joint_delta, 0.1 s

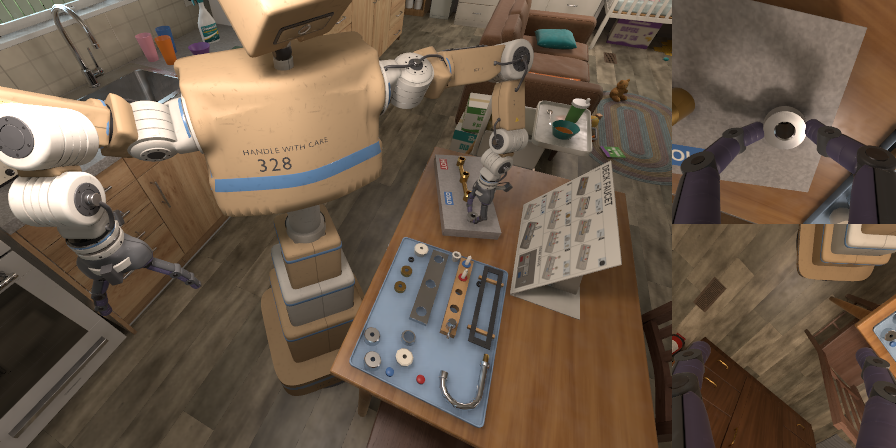R joints 150 49 -129 127 -76 34 69, 296 -336 1163, 0 0 -100, 0 100 0, 126, tips 0 -74 146, 0 74 147. L joints 67 97 -128 101 -29 -7 -104, 100 574 817, 0 0 -100, 97 -22 0, 33, tips 0 26 145, 0 -24 146. Torso joints 595. Base. Camera 663 -113 1663, -62 20 -76, 33 94 -2

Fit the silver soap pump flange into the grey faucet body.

R500500500500500500500500t500500500i500500500 L494490490493516501503485t500482493i500526490 B500500500
